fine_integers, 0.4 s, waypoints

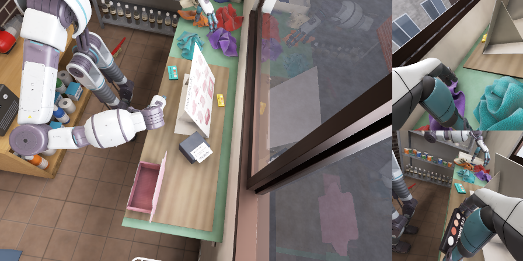R 389 -316 936, -23 12 -97, 23 97 6, 111, tips 21 -7 154, 29 125 155, 6 124 155. L 562 359 972, 7 -5 -100, -81 58 -9, 112, tips 21 8 153, 29 -124 155, 6 -124 154. Base. Camera 587 -882 1949, 3 44 -90, 98 15 11
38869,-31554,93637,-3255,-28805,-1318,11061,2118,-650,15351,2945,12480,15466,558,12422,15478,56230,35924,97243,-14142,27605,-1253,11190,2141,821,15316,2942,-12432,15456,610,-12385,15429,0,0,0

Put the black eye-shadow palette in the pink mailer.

41202,-47110,95179,-2573,-31190,-889,9581,2142,540,15557,2898,11522,15671,567,12249,15478,56243,35907,97235,-14143,27605,-1217,11219,2125,870,15328,2938,-12438,15453,609,-12405,15429,-2,3,0
